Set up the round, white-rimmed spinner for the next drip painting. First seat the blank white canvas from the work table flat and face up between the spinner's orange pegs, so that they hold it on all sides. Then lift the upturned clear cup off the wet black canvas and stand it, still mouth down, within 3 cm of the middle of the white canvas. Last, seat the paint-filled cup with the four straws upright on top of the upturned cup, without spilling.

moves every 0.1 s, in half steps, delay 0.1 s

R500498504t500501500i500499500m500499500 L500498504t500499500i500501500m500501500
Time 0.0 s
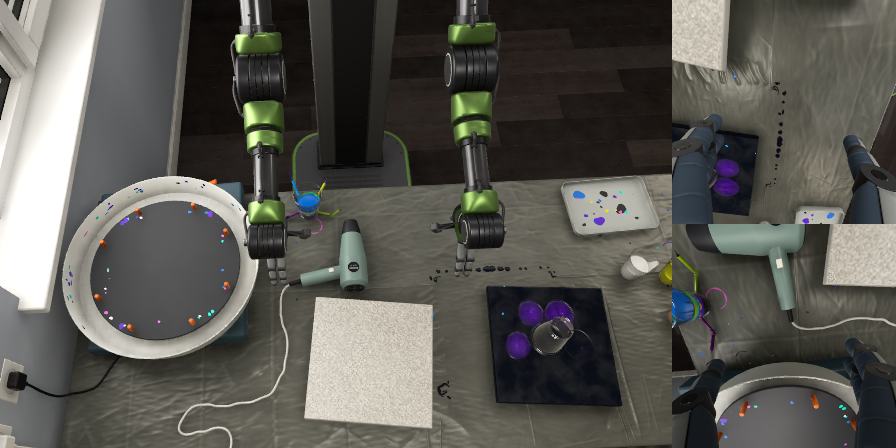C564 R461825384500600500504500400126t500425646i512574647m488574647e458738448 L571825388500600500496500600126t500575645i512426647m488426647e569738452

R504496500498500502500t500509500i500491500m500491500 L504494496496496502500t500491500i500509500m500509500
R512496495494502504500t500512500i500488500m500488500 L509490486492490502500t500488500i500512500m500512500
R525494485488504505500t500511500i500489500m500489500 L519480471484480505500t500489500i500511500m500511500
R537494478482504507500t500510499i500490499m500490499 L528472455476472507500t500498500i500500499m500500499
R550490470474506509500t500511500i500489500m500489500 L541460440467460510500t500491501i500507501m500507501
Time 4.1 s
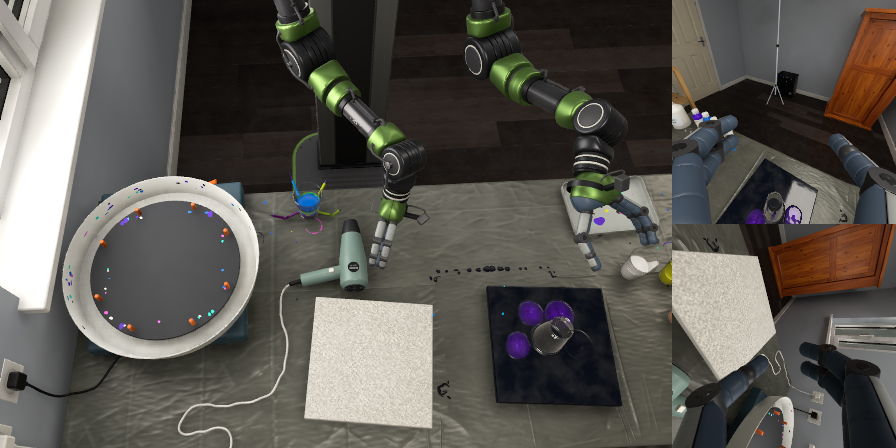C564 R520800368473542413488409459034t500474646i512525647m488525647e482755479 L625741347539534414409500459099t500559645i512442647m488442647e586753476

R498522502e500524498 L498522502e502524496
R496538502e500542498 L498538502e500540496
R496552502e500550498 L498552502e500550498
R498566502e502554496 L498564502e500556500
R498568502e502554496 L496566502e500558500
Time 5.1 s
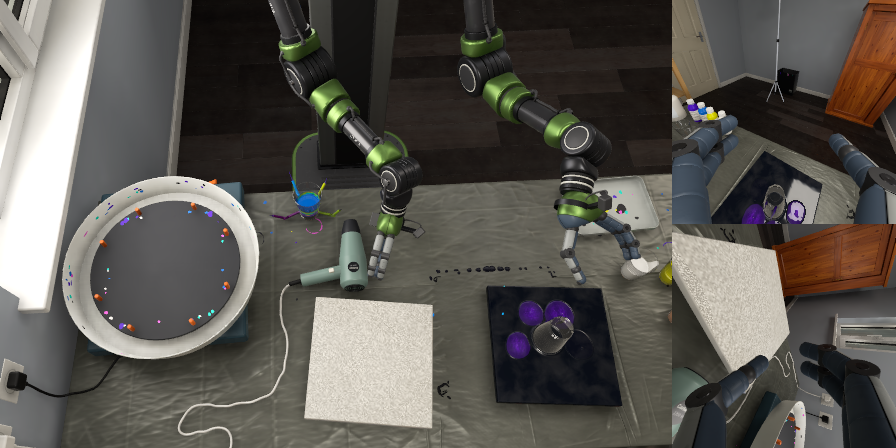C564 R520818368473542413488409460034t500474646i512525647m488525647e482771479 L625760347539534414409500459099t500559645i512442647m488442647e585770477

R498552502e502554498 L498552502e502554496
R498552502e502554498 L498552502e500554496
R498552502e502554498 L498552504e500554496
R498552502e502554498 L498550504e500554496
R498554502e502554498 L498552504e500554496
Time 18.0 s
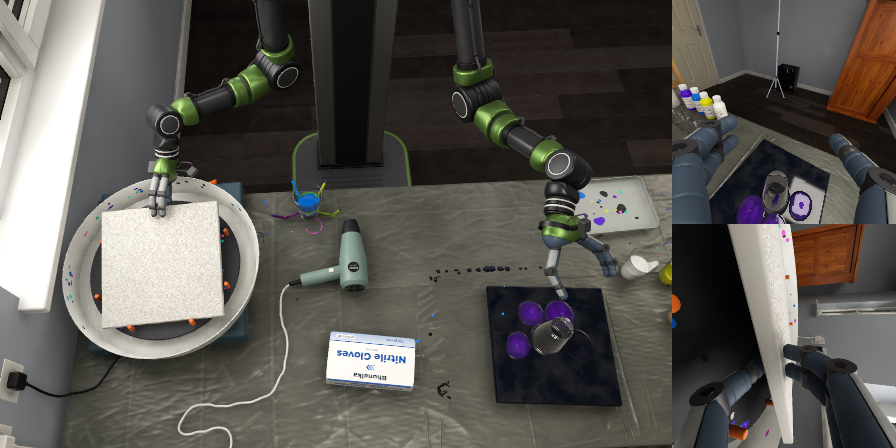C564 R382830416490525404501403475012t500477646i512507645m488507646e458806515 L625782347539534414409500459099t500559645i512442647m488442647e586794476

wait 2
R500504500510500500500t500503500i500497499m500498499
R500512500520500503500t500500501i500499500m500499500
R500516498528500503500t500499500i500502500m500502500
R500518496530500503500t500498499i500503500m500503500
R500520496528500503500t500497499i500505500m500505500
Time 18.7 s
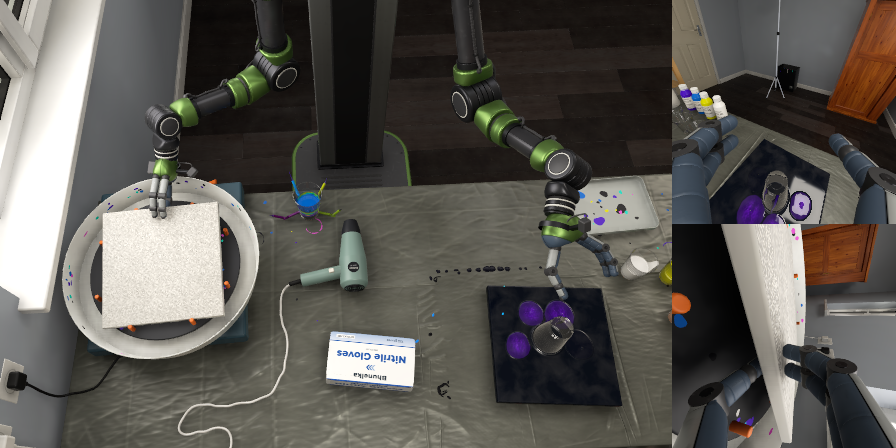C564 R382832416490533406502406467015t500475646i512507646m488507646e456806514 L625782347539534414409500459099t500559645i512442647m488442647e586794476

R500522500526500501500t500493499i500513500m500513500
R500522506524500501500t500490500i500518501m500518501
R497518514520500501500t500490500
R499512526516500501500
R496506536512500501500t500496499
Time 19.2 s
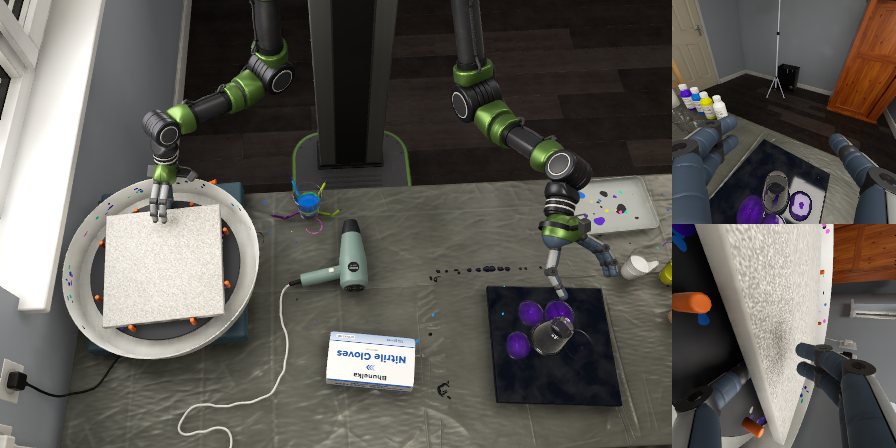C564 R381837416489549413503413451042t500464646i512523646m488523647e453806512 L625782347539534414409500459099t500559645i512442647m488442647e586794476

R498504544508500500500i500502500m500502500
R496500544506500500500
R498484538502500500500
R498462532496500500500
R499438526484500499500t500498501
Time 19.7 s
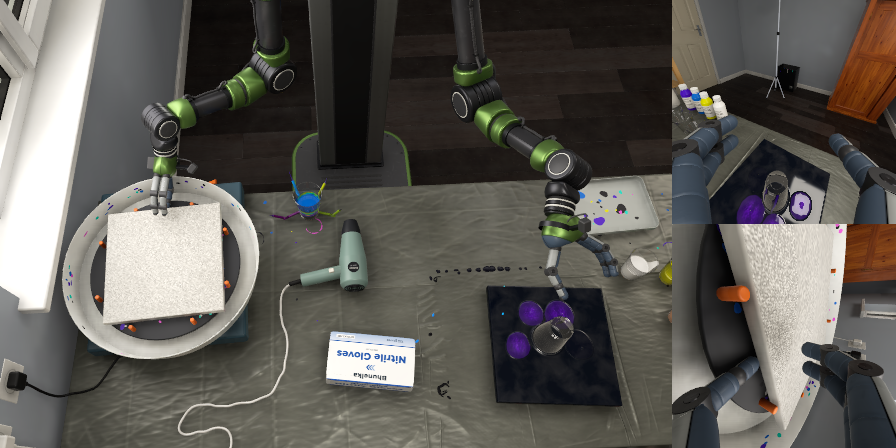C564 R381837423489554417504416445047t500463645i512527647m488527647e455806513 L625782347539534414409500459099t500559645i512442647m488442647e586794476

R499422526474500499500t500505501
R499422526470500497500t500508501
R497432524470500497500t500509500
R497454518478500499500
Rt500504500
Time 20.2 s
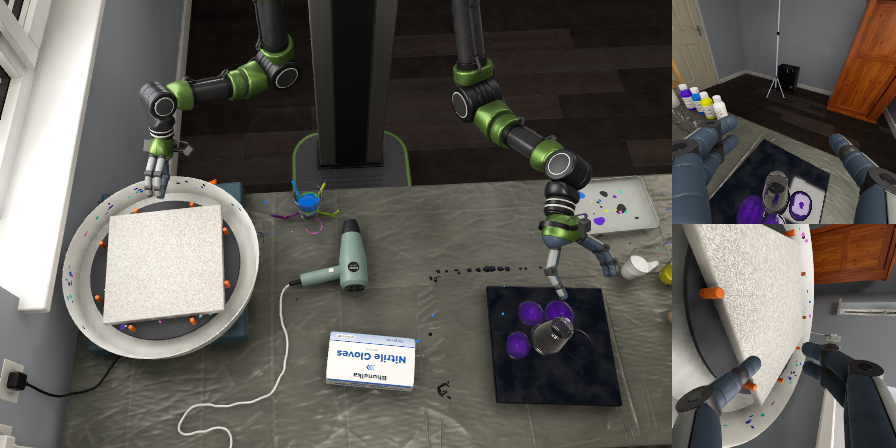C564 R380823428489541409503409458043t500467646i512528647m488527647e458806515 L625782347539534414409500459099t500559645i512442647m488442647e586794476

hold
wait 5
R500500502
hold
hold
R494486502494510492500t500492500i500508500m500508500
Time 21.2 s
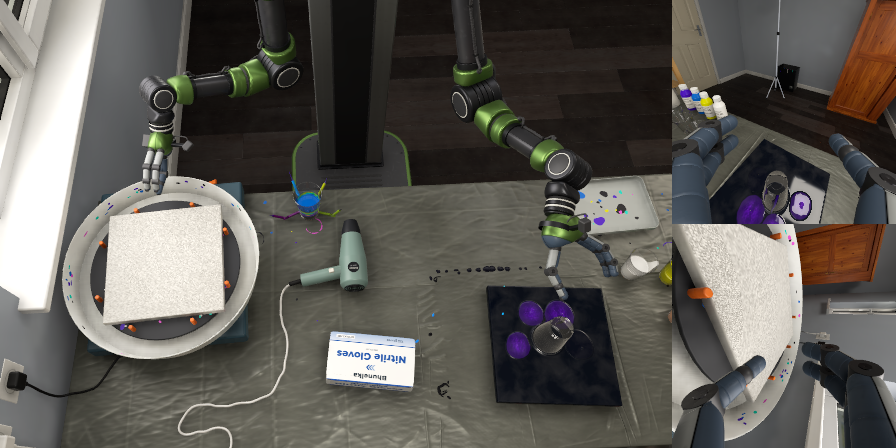C564 R380820429489536407503407464039t500471646i512528647m488527647e459806516 L625782347539534414409500459099t500559645i512442647m488442647e586794476

R488472503491522484500t500484500i500517500m500517500
R478450505483540471500t500476500i500524500m500524500
R474436505478552463500t500473500i500527500m500527500
R472424507472558455500t500476500i500524500m500524500
R471422511471560448500t500484499i500516499m500516499
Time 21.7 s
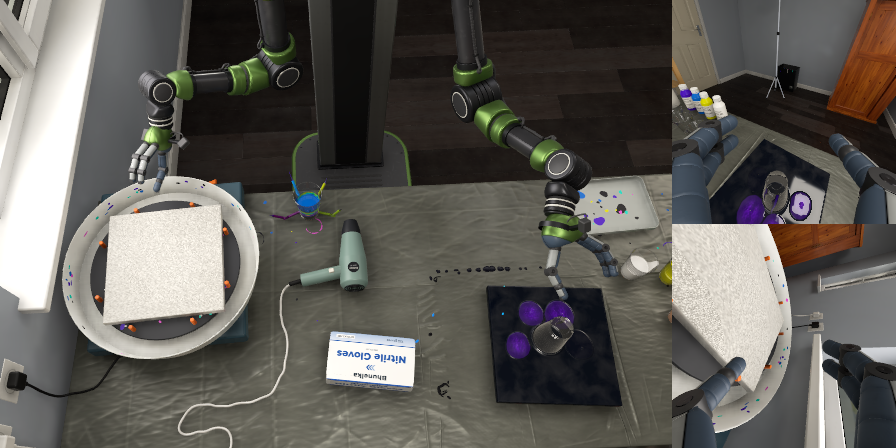C564 R377812430474530408481405474093t500444646i512554647m488554647e459806516 L625782347539534414409500459099t500559645i512442647m488442647e586794476

R471418513471560444500
R473416513469558440500
R471414511469554438500
R469412510469554438500i500501500m500501500
R463410510469552438500
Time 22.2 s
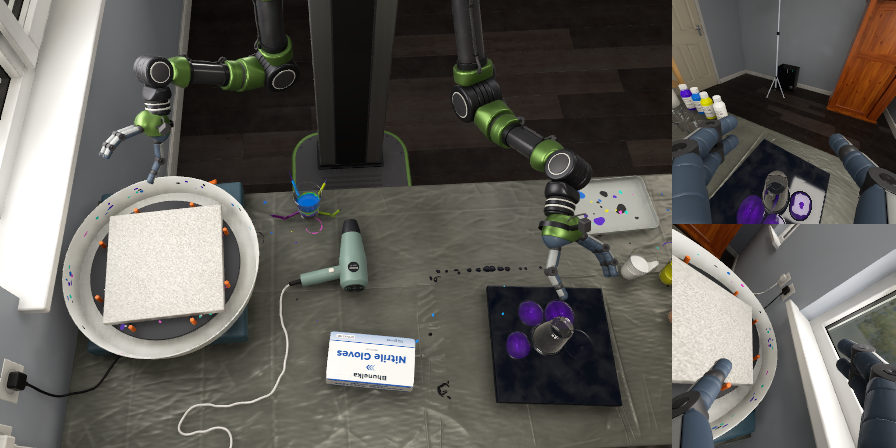C564 R370796432449528418441420509115t500433645i512565646m488565647e456806514 L625782347539534414409500459099t500559645i512442647m488442647e586794476

R461410510471554436500
R459410510471554436500
R461410510473554437500
R465412510473554437500
R471414511475552437500
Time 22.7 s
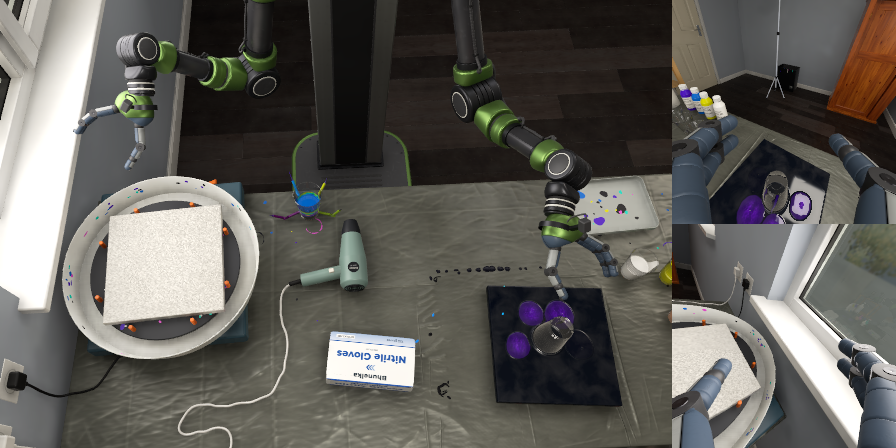C564 R362778433435539434424456548116t500433645i512566646m488566647e444805508 L625782347539534414409500459099t500559645i512442647m488442647e586794476

R480422509475548441500
R486430507479542447500
R492444506482534457500
R496458506486524467500
R498474506491514480500
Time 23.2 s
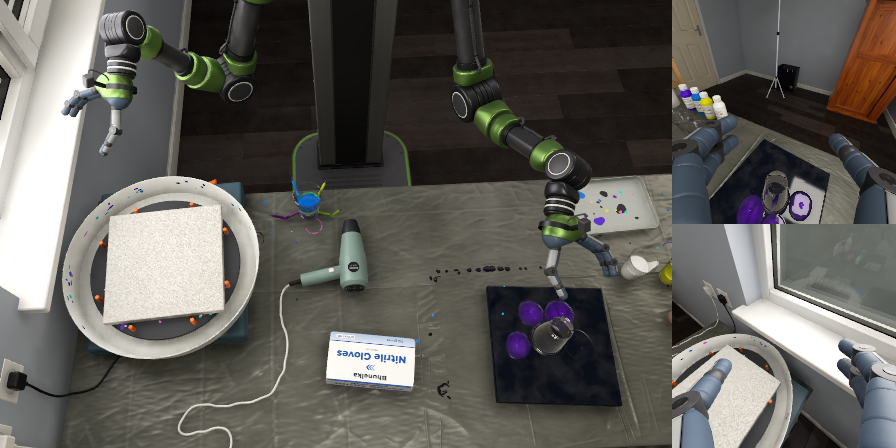C564 R358764435435555447434493575116t500433645i512566646m488566647e429802501 L625782347539534414409500459099t500559645i512442647m488442647e586794476

R500486504495508490500
hold
hold
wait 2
R500502502 L500502502
R500508504e500512500 L500508502e500510498
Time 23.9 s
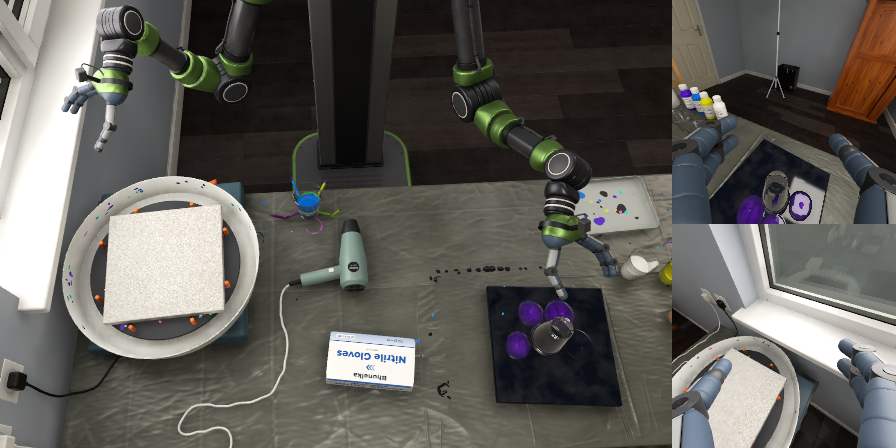C564 R358761435436558449437500578116t500433645i512566646m488566647e426800499 L625782347539534414409500459099t500559645i512442647m488442647e586794476

R500522504e498524498 L500522502e500522498
R500536502e498538498 L500536502e500538498
R500548502e500548500 L502548502e500548498
R500560502e508556502 L502560502e500554500
R502562502e508558502 L502562502e500556502
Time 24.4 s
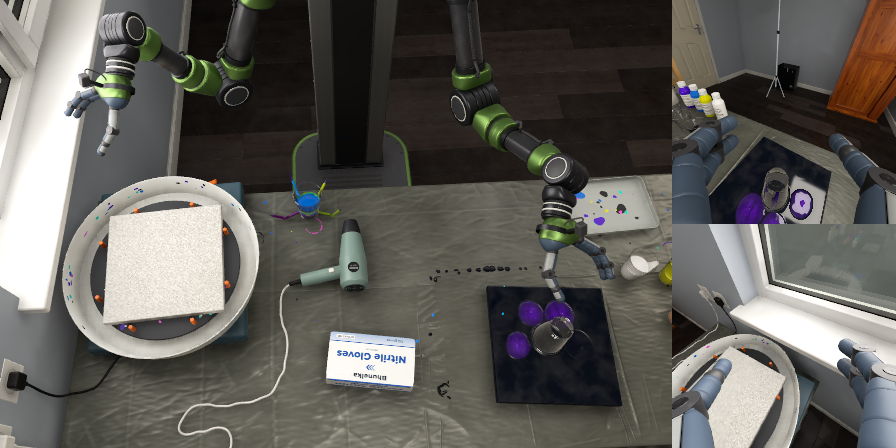C564 R358767435436558449437500578116t500433645i512566646m488566647e426805500 L625787347539534414409500459099t500559645i512442647m488442647e586799476

R502562502e508558502 L500562504e500556502
R502558502e504556500 L500558504e500556500
R500554502e500556500 L500554502e500554498
R500552502e498554498 L500552502e500554498
R500554502e500554500 L500554502e500554498
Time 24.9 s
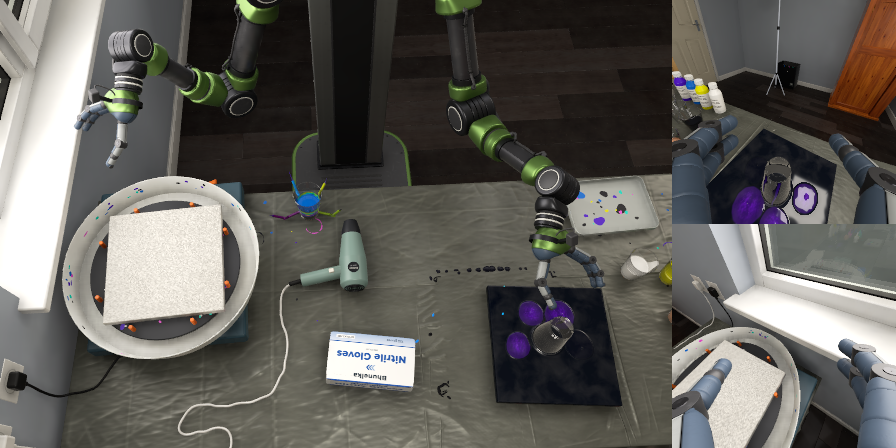C564 R358779435436557449437500578116t500433645i512566646m488566647e427817500 L625800347539534414409500459099t500559645i512442647m488442647e586810476

R500552502e500554500 L500552502e500554498
R502554504e500554500 L502554502e500554498
R502552504e500556500 L502554502e500554498
R502554502e500556500 L502554502e500554498
R500554502e500556498 L500552502e500554498
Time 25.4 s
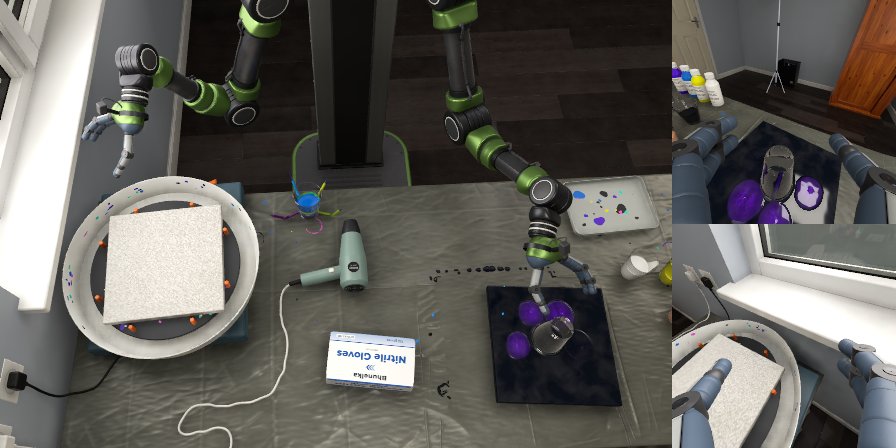C564 R358790435436558449437500578116t500433645i512566646m488566647e427828500 L625811347539534414409500459099t500559645i512442647m488442647e586822476

R500552502e498554498 L500550502e500554498
R500552502e498554498 L500552502e500554498
R500552502e498554498 L500552502e500554498
R500554502e500556500 L502554502e500554498
R502552502e498554498 L502552502e500554498
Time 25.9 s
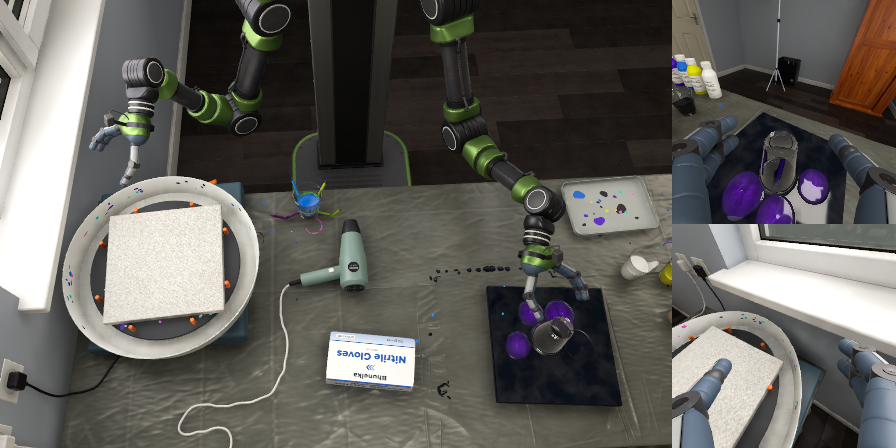C564 R358801435436558449437500578116t500433645i512566646m488566647e427839500 L625822347539534414409500459099t500559645i512442647m488442647e586833476

R502544502e492552496 L502546502e502552496
R502532502e488544493 L500534502e502544494
R500518502
hold
hold
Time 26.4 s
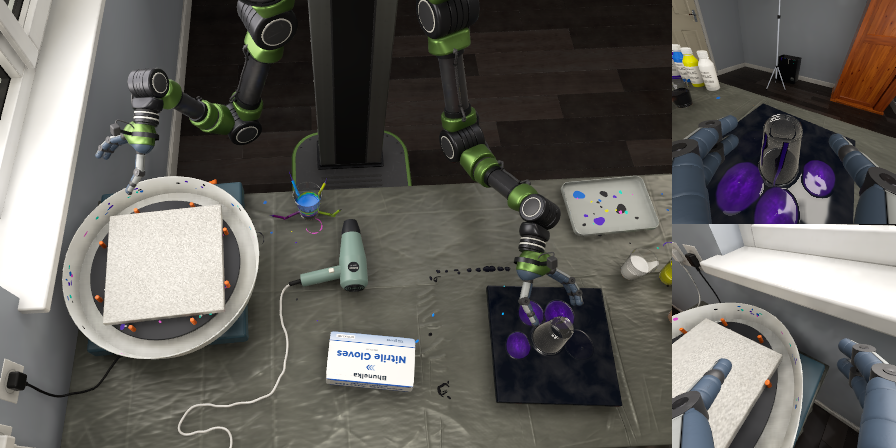C564 R358810435436558449437500578116t500433645i512566646m488566647e426849499 L625831347539534414409500459099t500559645i512442647m488442647e586843476

hold
L506516490t500493500i500506500m500506500
L513534479t500488500i500512500m500511500
L520548467t500488500i500512500m500511500
L522552463t500488500i500512500m500511500
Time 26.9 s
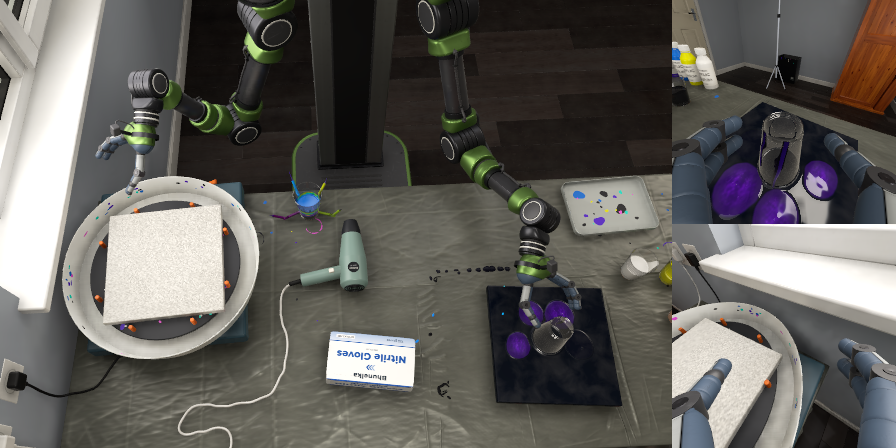C564 R358810435436558449437500578116t500433645i512566646m488566647e426849499 L626834345539534414409500459085t500551645i512449647m488449647e586842475

L520546467t500488500i500512500m500511500
L515538475t500488500i500512500m500511500
L509522484t500488500i500512500m500512500
Lt500494500i500511500m500512500
Lt500499500i500501500m500501500
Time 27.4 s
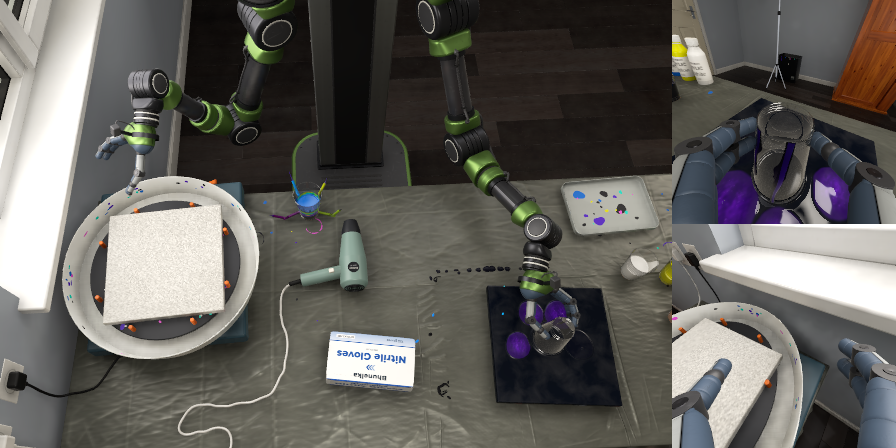C564 R358810435436558449437500578116t500433645i512566646m488566647e426849499 L629842339539534414409500459055t500536646i512465647m488463647e588840471

Lt500496499i500501499m500502499
Lt500494499i500501499
Li500503499m500503499
hold
Lm500504500
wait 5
L498482504
L492458504
L482426505
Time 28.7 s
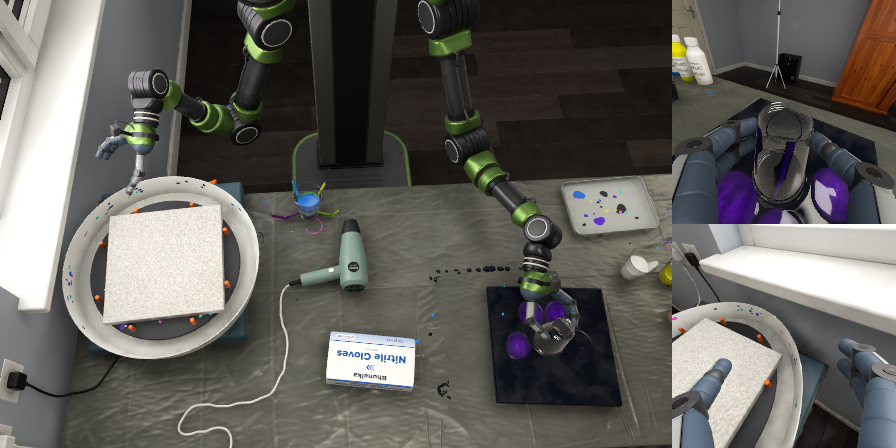C564 R358810435436558449437500578116t500433645i512566646m488566647e426849499 L629842339539534414409500459054t500535645i512465646m488463647e588840471

L468404506500502500500
L444404507500506500500
L416418508500510500500
L379442508500514500500
L351462511500518500500
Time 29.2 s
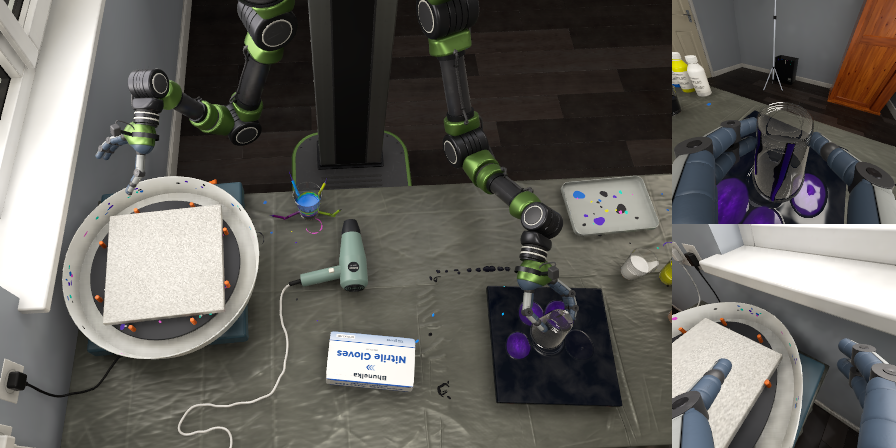C564 R358810435436557449437500578116t500433645i512566646m488566647e426849499 L621825340537534413408500461054t500535645i512465646m488463647e587839469

L331472512500522500500
L323476511500522500500
L321478511500524500500
L319478511500524500500
L321480511500524500500
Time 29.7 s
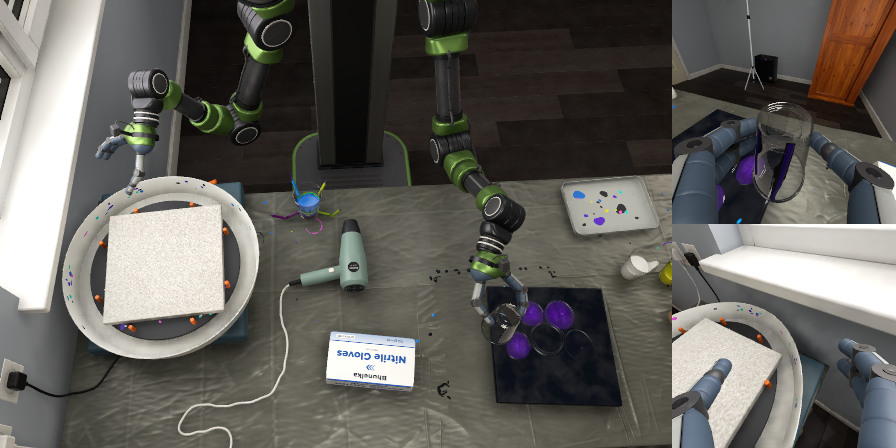C564 R358810435436558449437500578116t500433645i512566646m488566647e426849499 L588819341525534409403500474054t500535645i512465646m488463647e576842471

L321478511500524500500
L321478509500524500500
L321478509498524502500
L321478511498524502500
L321480513500524502500
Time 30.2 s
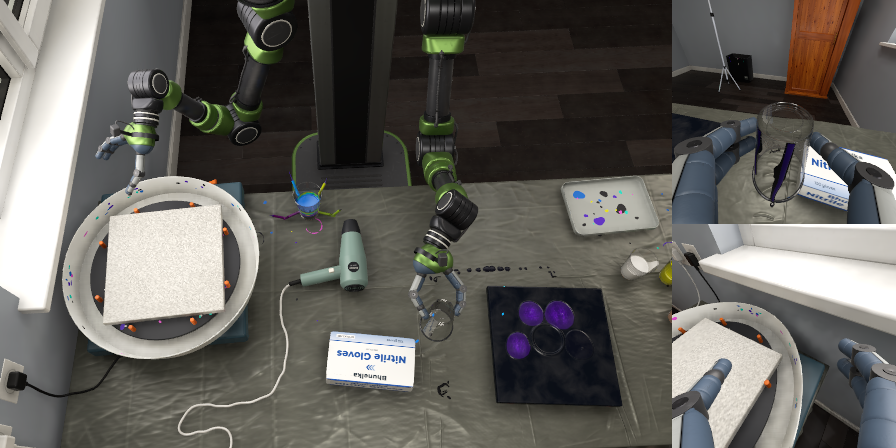C564 R358810435436558449437500578116t500433645i512566646m488566647e426849499 L551815343510534407401501490054t500535645i512465646m488463647e565842470

L321480515500524500500
L321480519500524500500
L323482525500524500500
L324486531500524500500
L324488537500524500500
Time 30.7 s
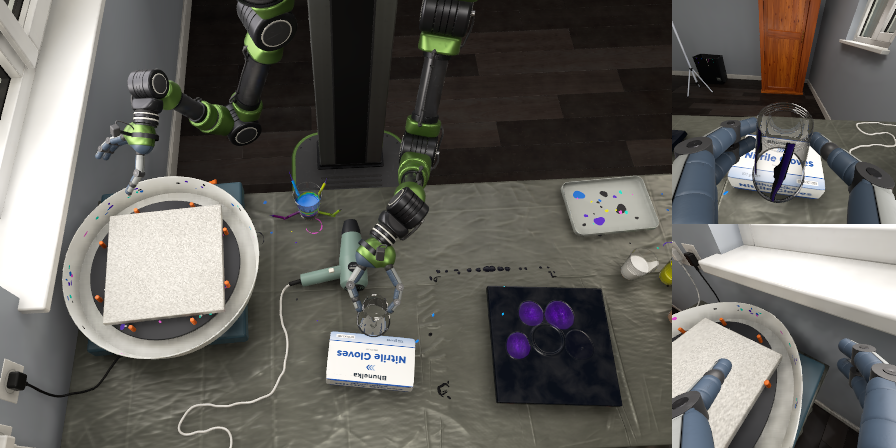C564 R358810435436558449437500578116t500433645i512566646m488566647e426849499 L514811346494534406400500506054t500535645i512465646m488463647e553839467

L326492541500524500500
L325492547500522502500
L329494554500522502500
L331496560500522502500
L331498564500522500500
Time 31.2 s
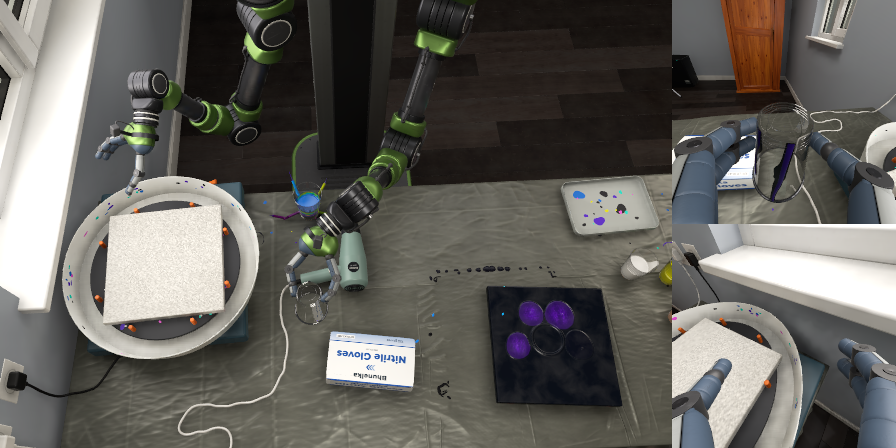C564 R358810435436558449437500578116t500433645i512566646m488566647e426849499 L477810354480535408402500522054t500535645i512465646m488463647e540835467

L333502566500522500500
L333500566500522500500
L332502568500522500500
L332500568500522502500
L332502568500522500500
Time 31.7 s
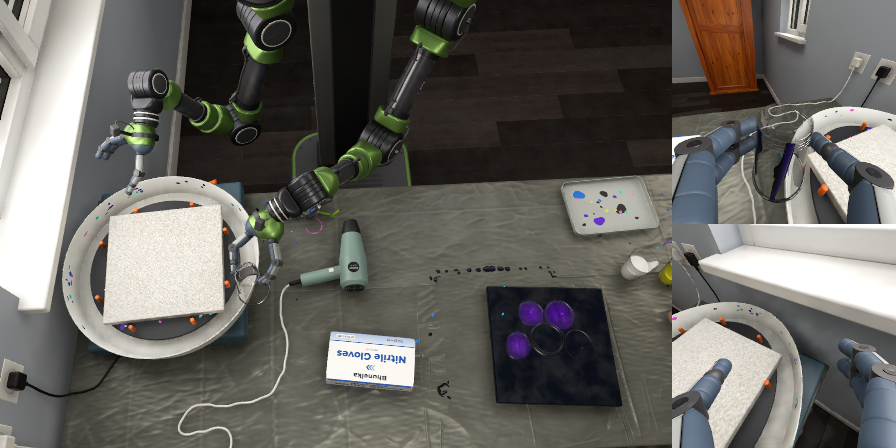C564 R358810435436558449437500578116t500433645i512566646m488566647e426849499 L442810366466535412407500536054t500535645i512465646m488463647e526830469

L332500568500524500500
L337500566500522500500
L345500564500522502500
L363504557500518502500
L385510548500514502500
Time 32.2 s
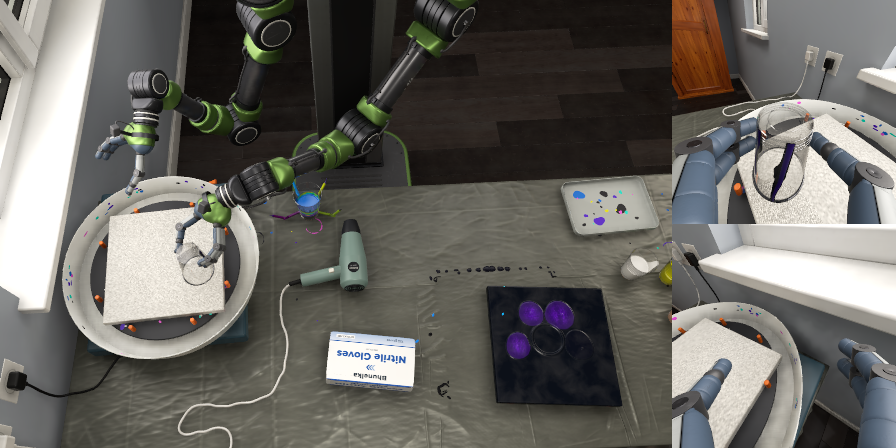C564 R358810435436558449437500578116t500433645i512566646m488566647e426849499 L408811379454535418413500550054t500535645i512465646m488463647e511820470

L408526539500510500500
L426538532500508500500
L445546525
L459546520
L477534513
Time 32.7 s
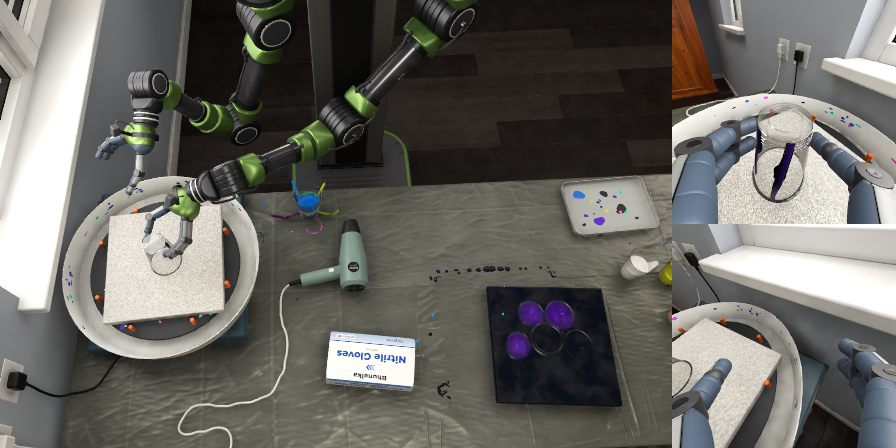C564 R358810435436558449437500578116t500433645i512566646m488566647e426849499 L388817387448535422417500556054t500535645i512465646m488463647e501810471

hold
hold
hold
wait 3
L506496502
L508496502
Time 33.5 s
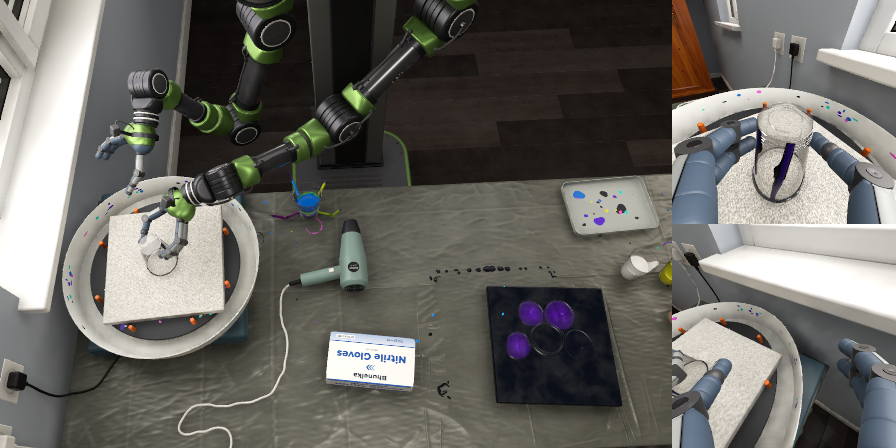C564 R358810435436558449437500578116t500433645i512566646m488566647e426849499 L385821388447535422417500556054t500535645i512465646m488463647e500808471

hold
hold
hold
hold
L504498504
L508498506
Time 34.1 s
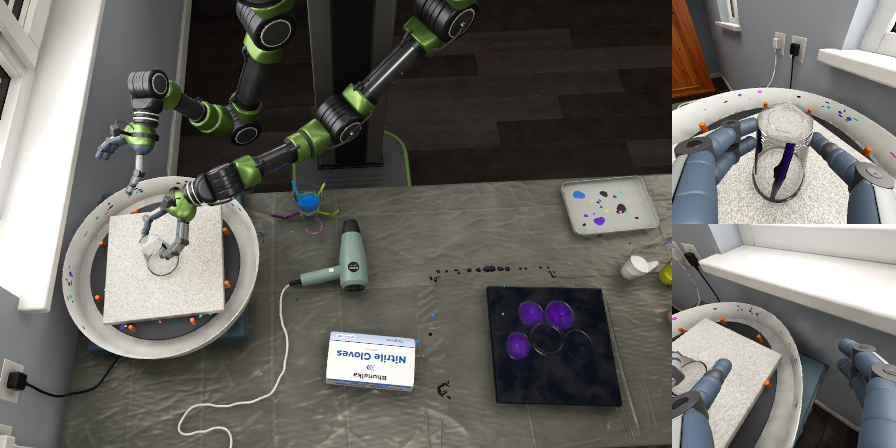C564 R358810435436558449437500578116t500433645i512566646m488566647e426849499 L385821388447535422417500556054t500535645i512465646m488463647e500809472

L508500506
L506504504
L504506502
L502506502
L502506502
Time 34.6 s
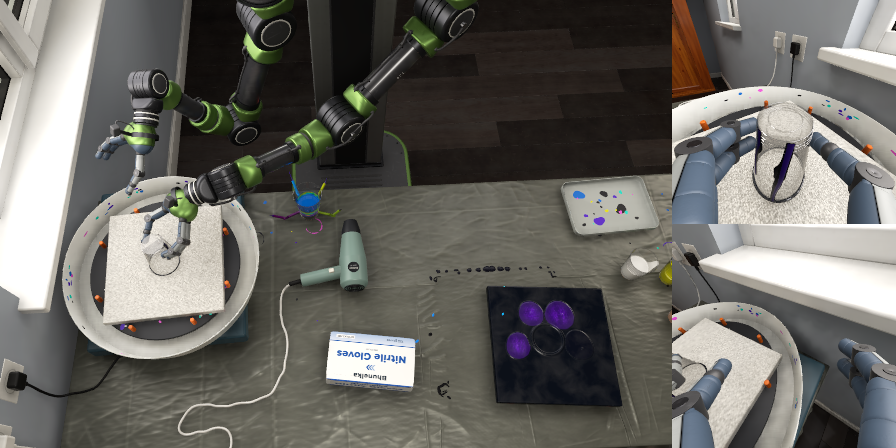C564 R358810435436558449437500578116t500433645i512566646m488566647e426849499 L386822389447535422417500556054t500535645i512465646m488463647e501810472

L502498502
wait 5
Li500503500
Lt500498500i500501500m500502500
Lt500501500i500499500m500499500
Lt500502500i500498500m500498500
Lt500503500i500497500m500497500
Lt500504500i500496500m500496500
Lt500509500i500491500m500492500
L504496504t500517500i500484500m500484500
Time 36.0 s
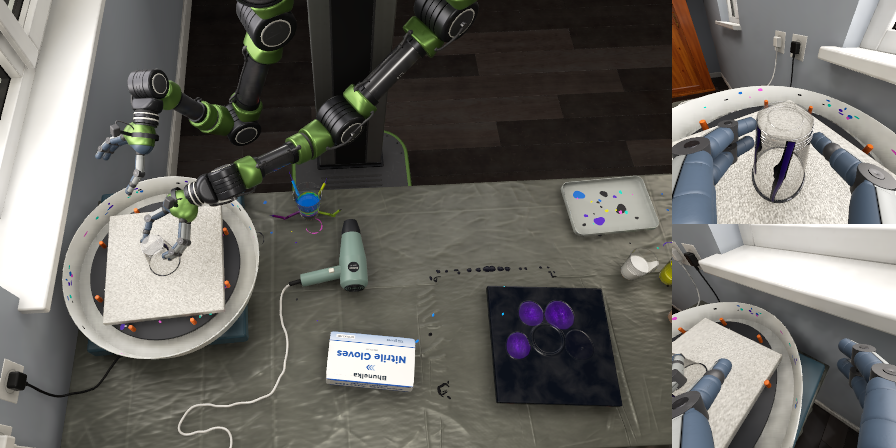C564 R358810435436558449437500578116t500433645i512566646m488566647e426849499 L386822389447535422417500556061t500539645i512462646m488459647e501810472

Lt500523500i500478500m500478500
Lt500522500i500479500m500480500
Li500485500
Lm500495499
hold
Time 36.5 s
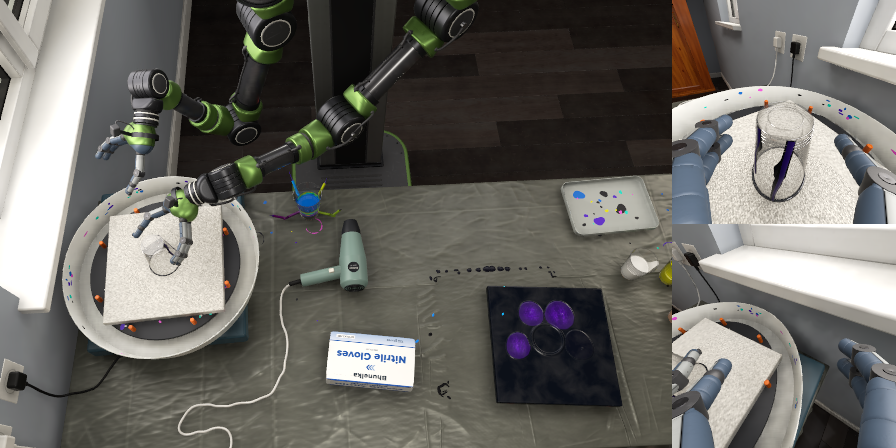C564 R358810435436558449437500578116t500433645i512566646m488566647e426849499 L386822389447535422417500556114t500566646i512435647m488435647e501811472

L507486510
L515468523
L526450535
L538440544500498500500
L558458547500494500500
